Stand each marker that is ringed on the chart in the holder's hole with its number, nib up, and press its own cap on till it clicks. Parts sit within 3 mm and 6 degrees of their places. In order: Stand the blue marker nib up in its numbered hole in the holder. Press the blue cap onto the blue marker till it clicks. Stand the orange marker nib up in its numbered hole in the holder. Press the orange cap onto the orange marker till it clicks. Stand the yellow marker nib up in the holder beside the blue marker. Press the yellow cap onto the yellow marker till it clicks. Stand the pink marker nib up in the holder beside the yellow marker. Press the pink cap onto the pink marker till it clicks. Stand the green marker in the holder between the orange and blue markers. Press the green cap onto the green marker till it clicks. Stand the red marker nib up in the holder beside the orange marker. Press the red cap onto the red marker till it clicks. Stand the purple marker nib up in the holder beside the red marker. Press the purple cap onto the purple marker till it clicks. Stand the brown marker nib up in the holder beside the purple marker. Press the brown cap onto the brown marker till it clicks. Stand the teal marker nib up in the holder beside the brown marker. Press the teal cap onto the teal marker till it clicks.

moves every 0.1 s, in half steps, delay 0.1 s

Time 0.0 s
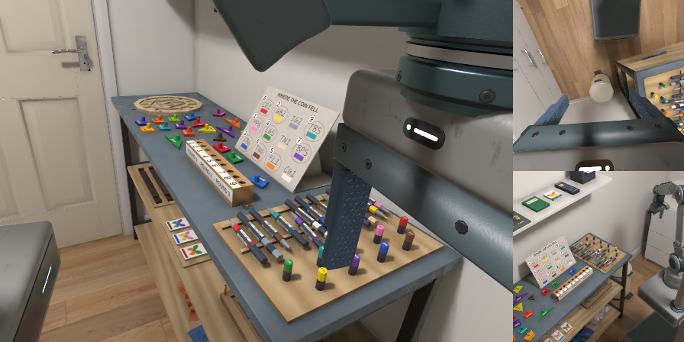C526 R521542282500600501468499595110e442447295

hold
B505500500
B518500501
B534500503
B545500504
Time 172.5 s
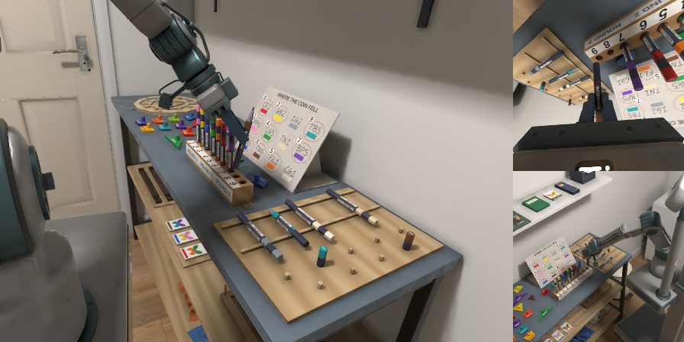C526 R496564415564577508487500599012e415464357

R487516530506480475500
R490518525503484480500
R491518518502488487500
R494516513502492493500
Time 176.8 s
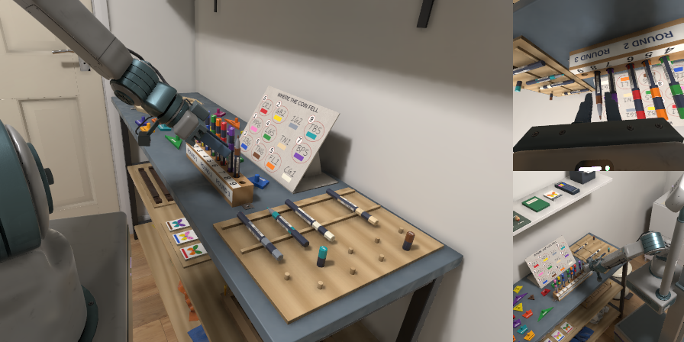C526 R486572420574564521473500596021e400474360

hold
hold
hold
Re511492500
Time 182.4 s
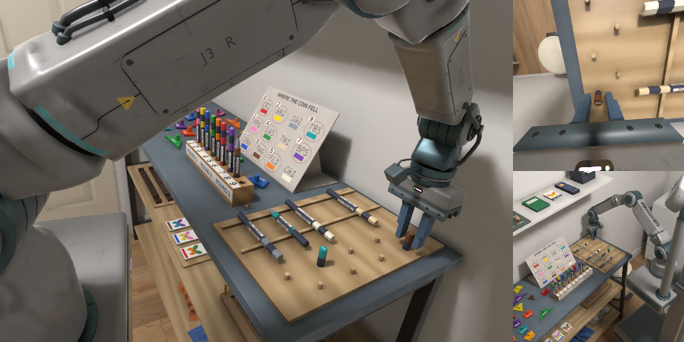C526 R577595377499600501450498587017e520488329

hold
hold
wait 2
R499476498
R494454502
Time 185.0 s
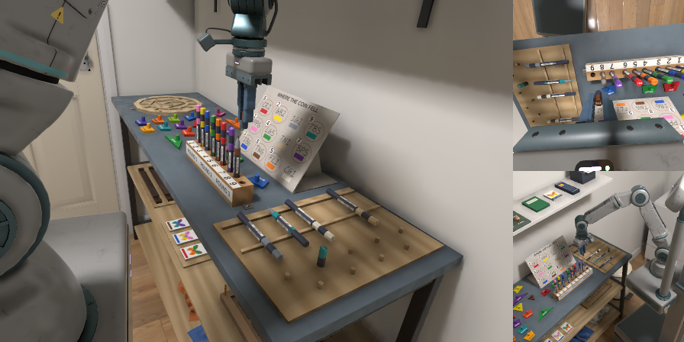C526 R494555421499600500450499587013e476458344

R489510506
hold
hold
R500500500
hold
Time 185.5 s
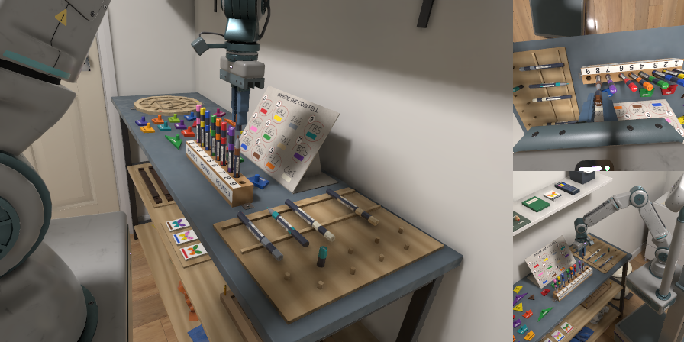C526 R492557422499600501450499587013e476458344

hold
R500508500
R500518500501500502500
R500524500
R500524500
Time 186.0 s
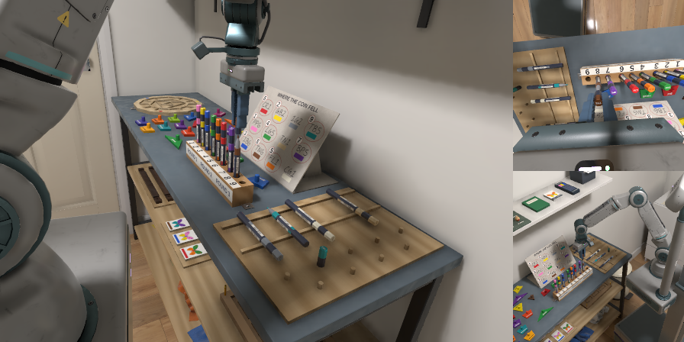C526 R492560422498600501450498587013e477459346

R499526498
R500528500
R500526500
R500524500
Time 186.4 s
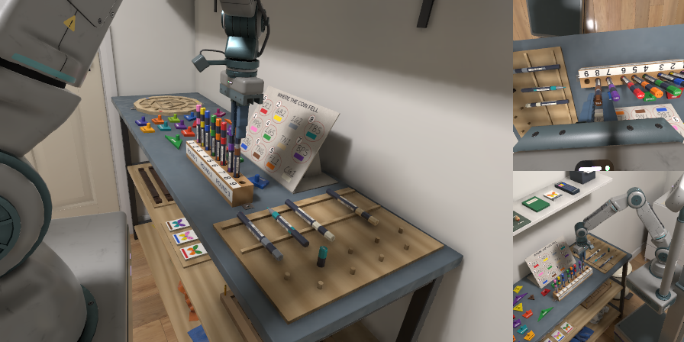C526 R492566422498600501450498587013e479461348

R500518500
R500514500
R500516500
R500512500
R500500500
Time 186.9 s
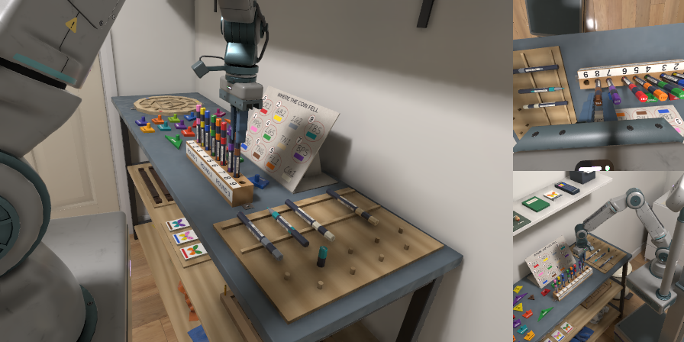C526 R492567422499600501450499587013e479462348

R500486500
R498484501
hold
R500498500
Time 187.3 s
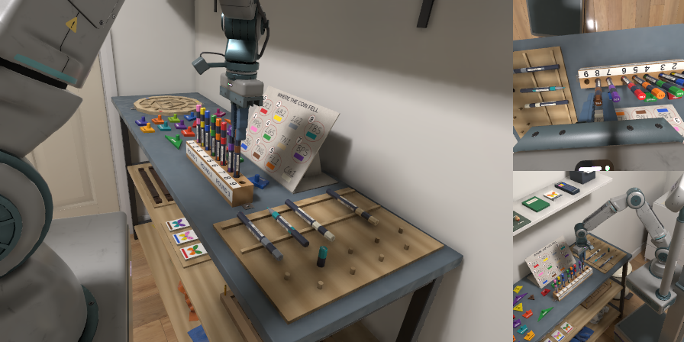C526 R492565422499600501450499587013e478461348

hold
hold
hold
R500508500
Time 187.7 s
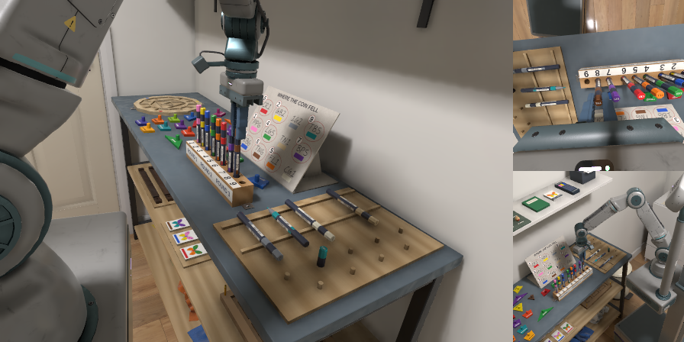C526 R492565422499600501450499587013e478461347

R500514500
R500512500e511506502
R500506500500500500510
R499502498500500500508
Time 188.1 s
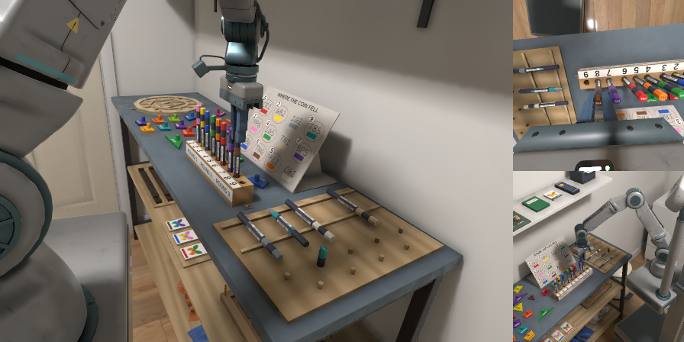C526 R492567422499600501450499587013e480462348

hold
R500500500
R500498500
R500488500
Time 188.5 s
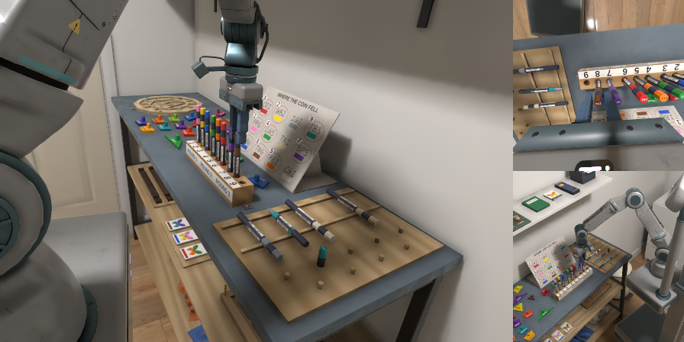C526 R492567422499600501450499586021e480462348

R500476500
R502460499
R502454499
R499468498
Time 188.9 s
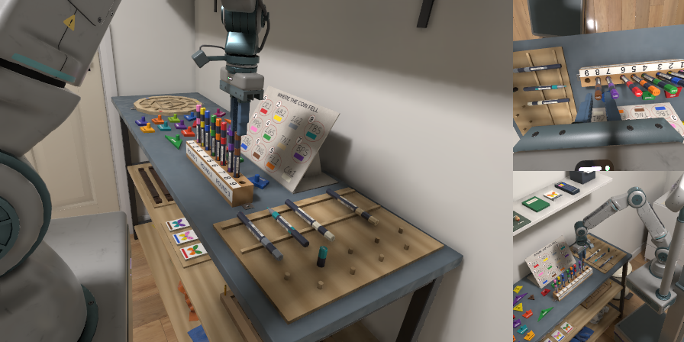C526 R492560422499600501450499586021e478459345

hold
hold
hold
R510492486499494503503
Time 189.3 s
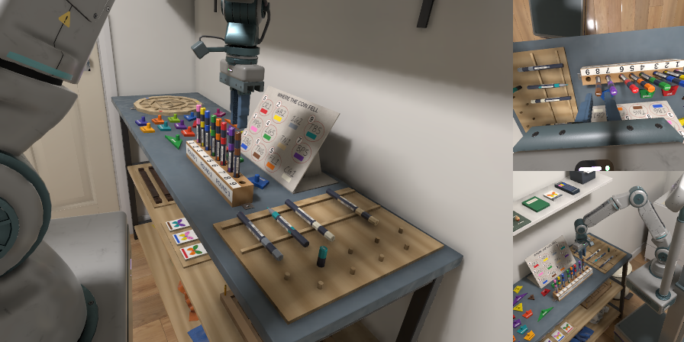C526 R492558422499600501450499586021e477459345

R520486472498486505500
R525492464494476506500
R523502464493468509500
R522510467491464510500
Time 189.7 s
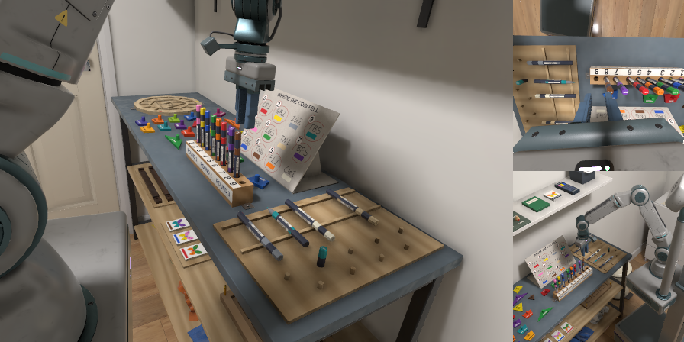C526 R497557415494600497436499577024e480459341

R522516465491464510500
R522522467490464508500
R520526467490464508500
R519528470490464508500
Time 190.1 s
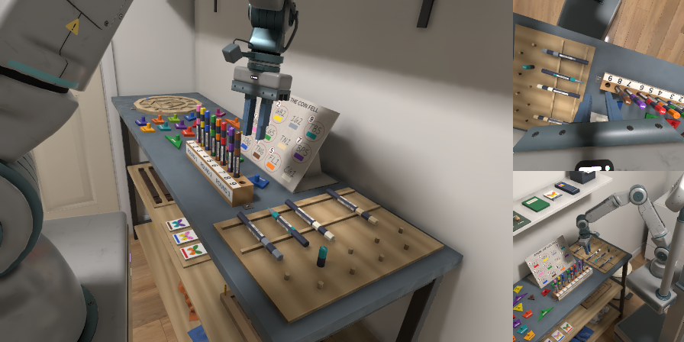C526 R501561408490599488418499557024e486461341

R517528471489462506500
R518530473487464505500
R519530474487464505500
R519530474489464504500
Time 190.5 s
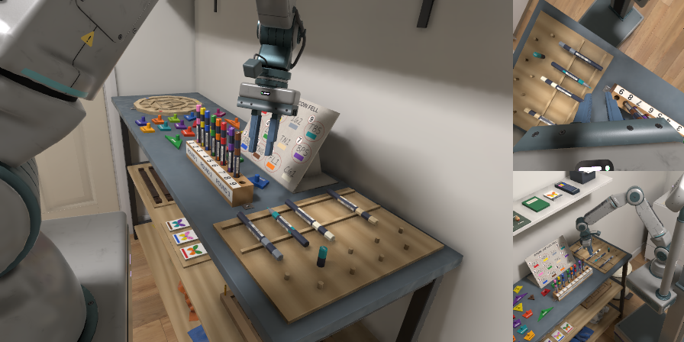C526 R505568402490597476405498532024e492466343

R520530472488464502500
R521528469487464500500
R522528471487464500500e520520508
R522528473487464500500
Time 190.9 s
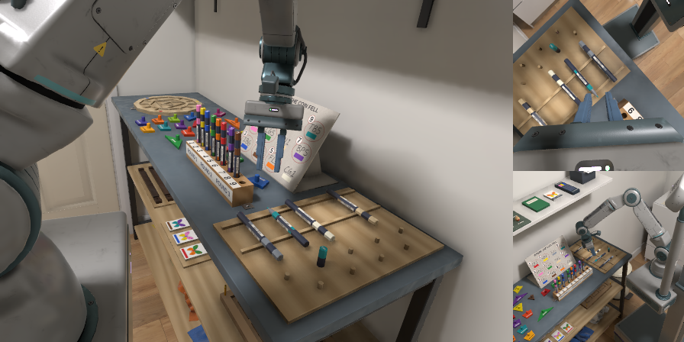C526 R510574396497594466400499505024e495469344

R522528473487464500500
R522526473487462498500
R522526471486462496500
R522528473488464496500
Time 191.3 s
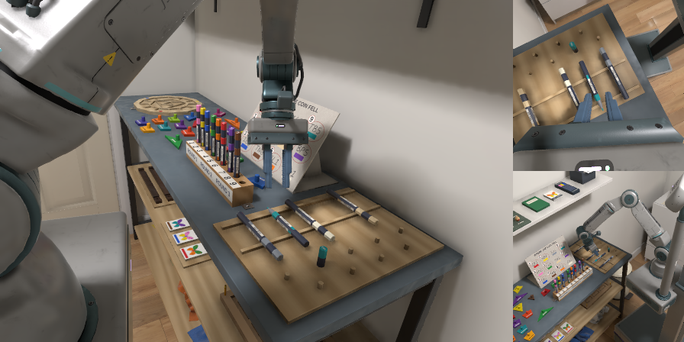C526 R515580390509590458403499477024e498472347

R522528478488466496500
R517530483490470497500
R511532490492474496500
R506528494495482498500
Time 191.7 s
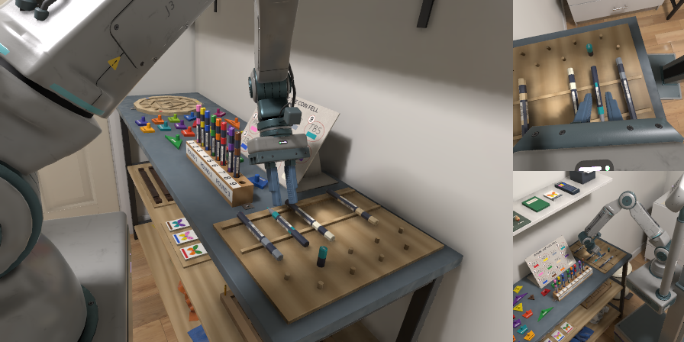C526 R519587386521587455410498456024e498475349

R501522497497492499500
R501514497
R500506500
R500502500
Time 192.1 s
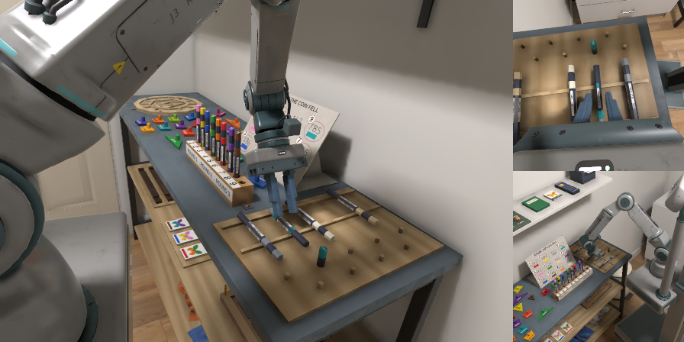C526 R519590386523586455412498453024e499477351

hold
R500500500500498500500
hold
R500502500
R500512500
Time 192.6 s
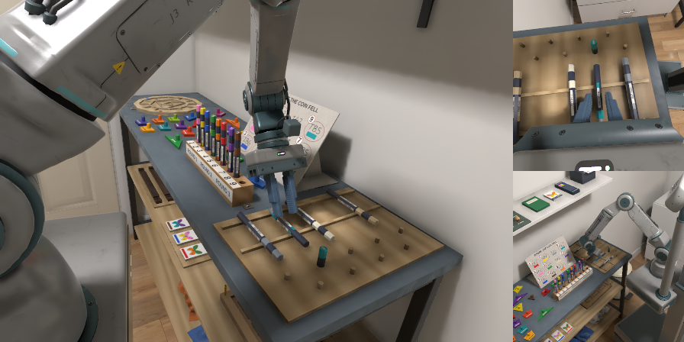C526 R519590386523586455412498452024e499477351

R500522500
R500526500
R499524498499500498500
R499518498
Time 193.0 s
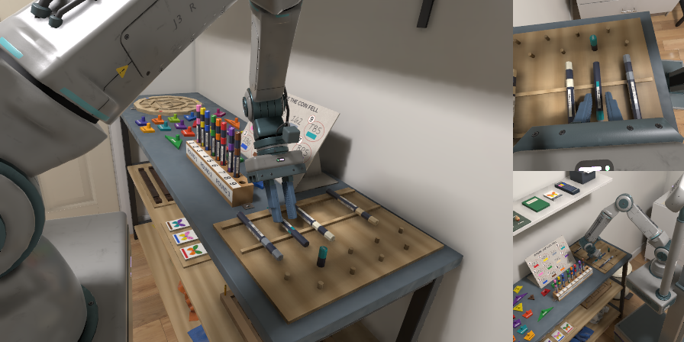C526 R519595386523586455412498452024e500480353

R500510500
hold
R500502500
R500500500500500500476
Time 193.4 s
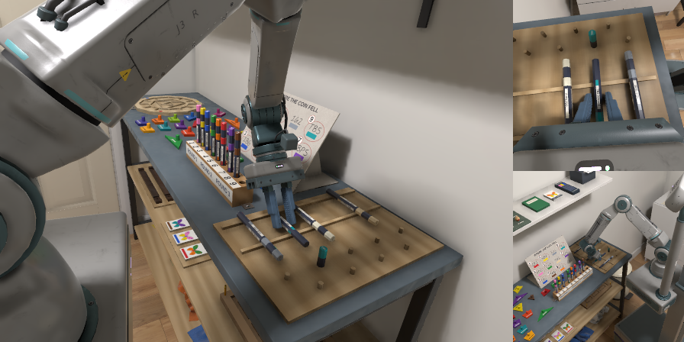C526 R519597386524586454412499452024e501481354

R500500500
hold
hold
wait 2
R500478500501502502500
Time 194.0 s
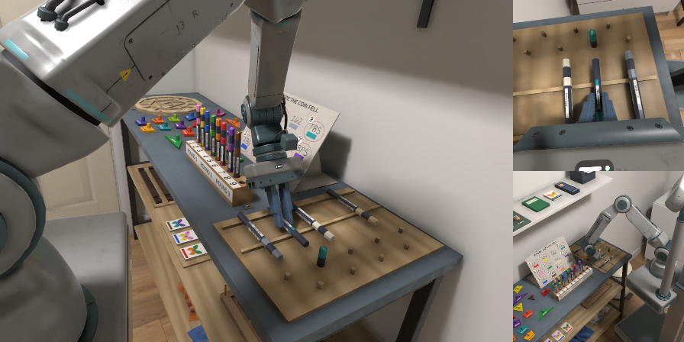C526 R519597386524586454412499452012e500481354

R498456501503506503500
R494454502508518504500
R489466504512530504500
R488478508515534505500
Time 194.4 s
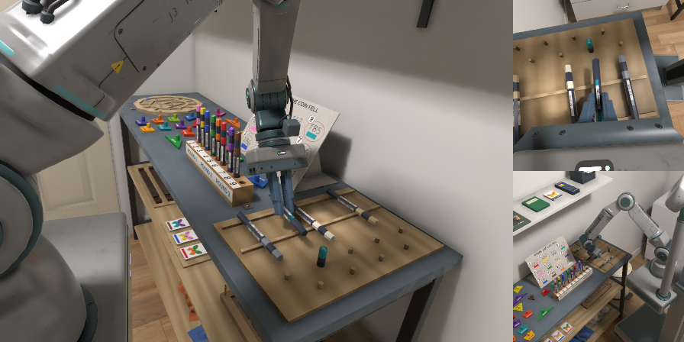C526 R517589386516589457407499464012e499475349

R487484511517534507500e510490473
R486488514518536504500e508490474
R486490514518536502500
R484488514518534502500
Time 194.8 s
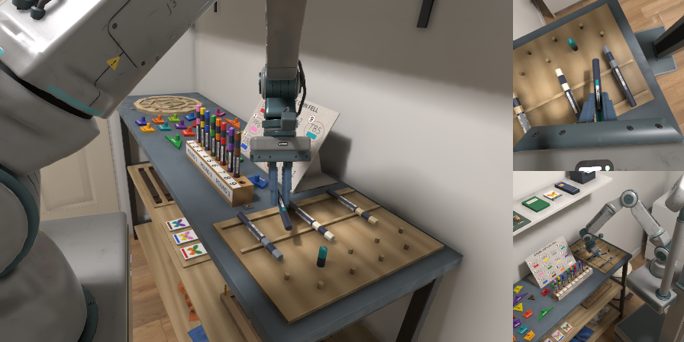C526 R514586389503594466401499489012e500473344

R486486514520534502500
R489486512519534500500
R488486515518534498500
R488486515518534498500
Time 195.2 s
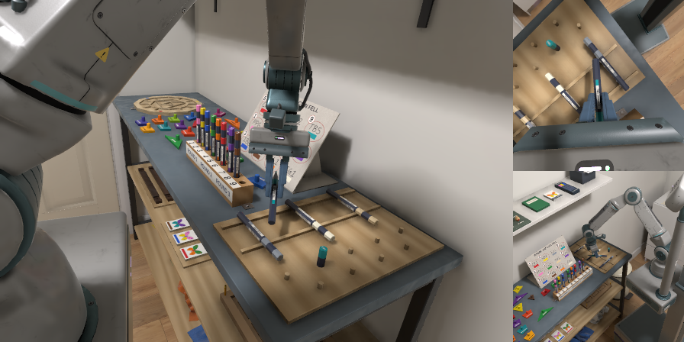C526 R512583392496598479401499515012e498468339

R490484514520534495500
R490482514520534495500
R490482514519532493500
R492482513518532491500
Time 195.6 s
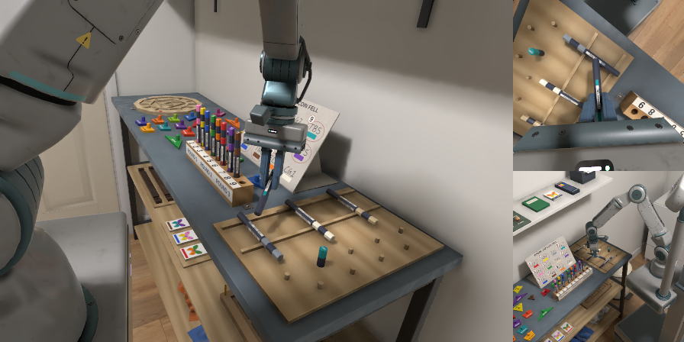C526 R510579396497600494408499539012e492463335

R490482514520532491500
R491480516519532489500
R493478515519532487500
R493478515518532485500
